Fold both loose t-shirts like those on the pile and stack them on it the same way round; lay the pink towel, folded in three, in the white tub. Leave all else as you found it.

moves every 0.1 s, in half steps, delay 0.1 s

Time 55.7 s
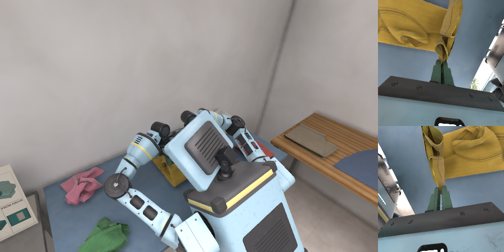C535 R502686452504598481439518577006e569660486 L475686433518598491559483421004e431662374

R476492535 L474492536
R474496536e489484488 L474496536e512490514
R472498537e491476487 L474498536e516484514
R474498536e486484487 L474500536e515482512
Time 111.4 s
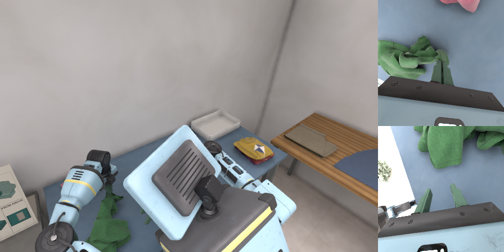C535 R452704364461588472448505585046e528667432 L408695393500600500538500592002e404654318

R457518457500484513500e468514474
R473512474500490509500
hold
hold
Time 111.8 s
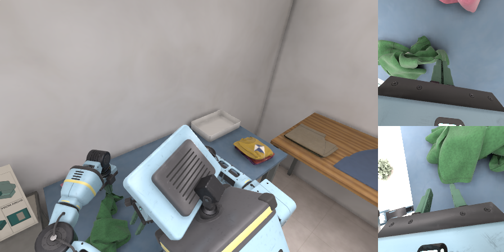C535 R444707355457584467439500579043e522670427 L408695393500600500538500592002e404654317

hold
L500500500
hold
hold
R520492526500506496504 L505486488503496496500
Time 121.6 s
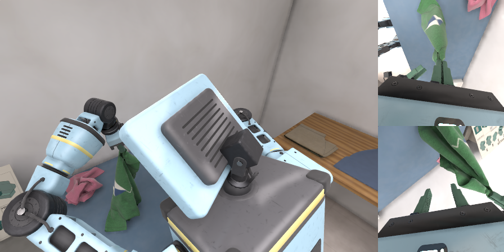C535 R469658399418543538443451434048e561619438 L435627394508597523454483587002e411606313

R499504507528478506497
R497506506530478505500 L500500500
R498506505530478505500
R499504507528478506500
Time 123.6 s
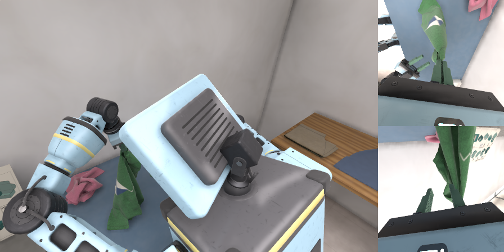C535 R460662398407509536464502407036e557628436 L436627394508597524452483586002e411606314

R478504484503526505500
R481504485501524506500
R483502489504524507496
R486500489504524507500
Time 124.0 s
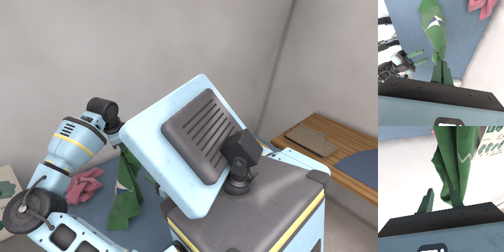C535 R456663394415504553447501415032e543636429 L436627394508597524452483586002e411606314

R486500491503524505500
R485502497502516504500
R483500502e485498488
R479500511
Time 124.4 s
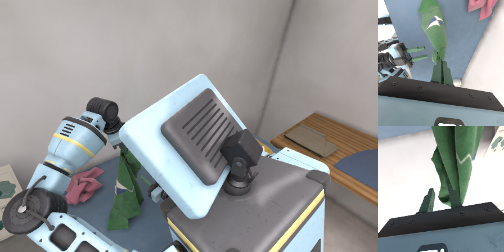C535 R452663393423500564436501423032e534642422 L436627394508597524452483586002e411606314

R475500517
R472500524
R469498527
R469500532
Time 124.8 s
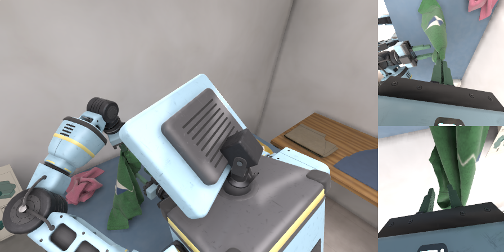C535 R447663397423500564436501423032e533640421 L436627394508597524452483586002e411606314

R473500530
R483500520
hold
hold
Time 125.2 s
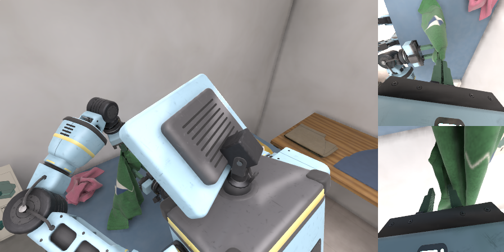C535 R442663403423500564436501423032e533640422 L436627394508597524452483586002e411606314

hold
hold
hold
hold
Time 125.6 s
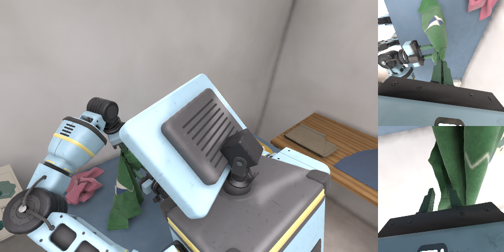C535 R442663402423500564436501423032e533640422 L436627394508597524452483586002e411606314

hold
hold
hold
hold
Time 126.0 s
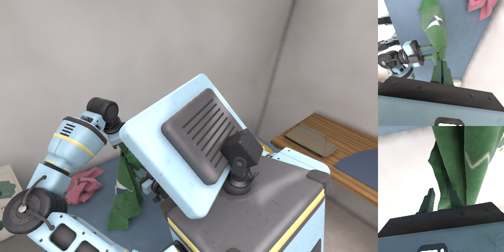C535 R442663402423500564436501423032e533640422 L436627394508597524452483586002e411606314

hold
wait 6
R498500501
R497500504
R497500504
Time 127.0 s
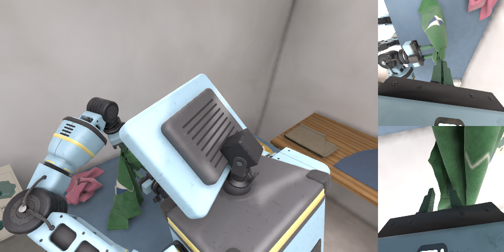C535 R442663402423500564436501423032e533640422 L436627394508597524452483586002e411606314

hold
hold
R500500500500500500468
hold
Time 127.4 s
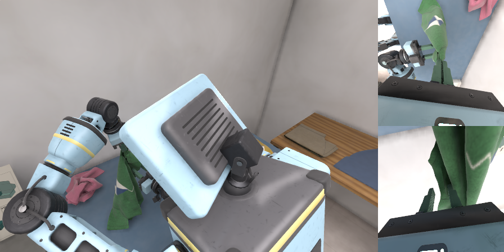C535 R441663403423500564436501423032e534640422 L436627394508597524452483586002e411606314

hold
hold
hold
hold
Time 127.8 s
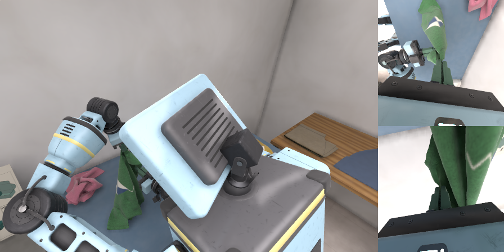C535 R441663403423500564436501423002e534640422 L436627394508597524452483586002e411606314

hold
hold
hold
L499516498
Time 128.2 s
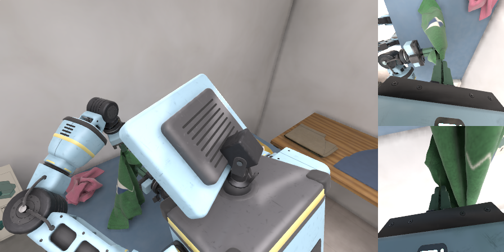C535 R441663403423500564436501423002e534640422 L436627394508597524452483586002e411606314

L498530496
L496534497
L497528499
L499522498
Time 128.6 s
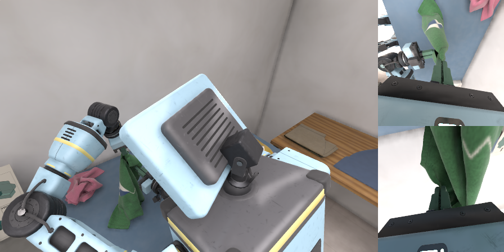C535 R441663403423500564436501423002e534640422 L436632394508597524452483586002e410608312

L499514498500500500518
hold
hold
hold
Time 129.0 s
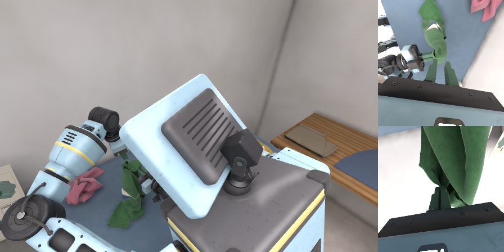C535 R441663403423500564436501423002e534640422 L435635394508597524452483586020e410610312

L501500502500500500520
hold
hold
hold
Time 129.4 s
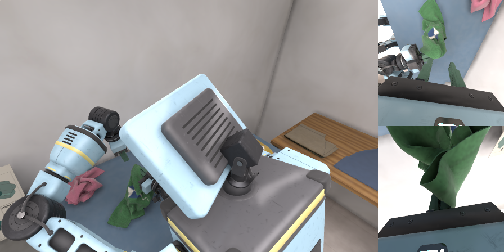C535 R441663403423500564436501423002e534640422 L435635394508597524452483586040e410610312

R500500500498500501500 L499500498500502500500
R501500502485502501500 L491502496497514504500
R505500504470504500500 L481504490497526506500
R510502506466504500500 L467504484496530509500
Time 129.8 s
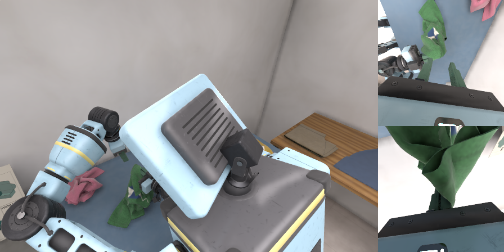C535 R442663403423503564436497424002e534640422 L434636393508597523456483588040e410610312

R514504509464506501500e518504513 L454506477496532509500
R518506513464506501500 L445508472496532509500
R522504516464506501500 L440510471496532509500
R524506517464506501500 L442510476497532511500
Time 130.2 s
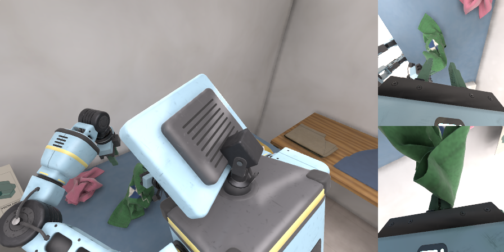C535 R444664405426520564433477430002e538641425 L425637389507598518479484596040e408612308

R527508517466504500500 L447512480495532512500
R529510521466504500500 L459514485494532510500
R531508525464506501500 L469516493496532509500
R532510522463506499500 L481518503496534509500e502498504
